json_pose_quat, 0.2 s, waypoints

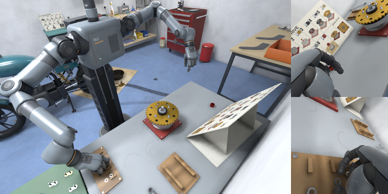R 480 -446 7, 1 0 -100, 75 66 1, 9, tips 17 28 107, 26 65 109, 6 44 75, -13 40 66. L 517 347 184, 0 0 -100, -76 65 0, 36, tips 17 -10 124, 27 -82 125, 6 -44 75, -13 -40 67. Base. Camera 851 -486 668, -51 56 -66, 77 63 -6
{"right": {"position": [0.480, -0.446, 0.007], "rotation": [0.003, 0.415, 0.910, 0.002], "gripper": 0.009, "thumb": [0.017, 0.028, 0.107], "index": [0.026, 0.065, 0.109], "middle": [0.006, 0.044, 0.075], "ring": [-0.013, 0.040, 0.066]}, "left": {"position": [0.517, 0.347, 0.184], "rotation": [0.002, 0.419, -0.908, 0.001], "gripper": 0.036, "thumb": [0.017, -0.010, 0.124], "index": [0.027, -0.082, 0.125], "middle": [0.006, -0.044, 0.075], "ring": [-0.013, -0.040, 0.067]}, "base": [0.000, 0.000, 0.000]}

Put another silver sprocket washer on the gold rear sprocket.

{"right": {"position": [0.481, -0.445, 0.004], "gripper": 0.010, "thumb": [0.017, 0.027, 0.107], "index": [0.025, 0.065, 0.109], "middle": [0.006, 0.044, 0.074]}, "left": {"thumb": [0.016, -0.010, 0.124], "index": [0.026, -0.082, 0.125]}}
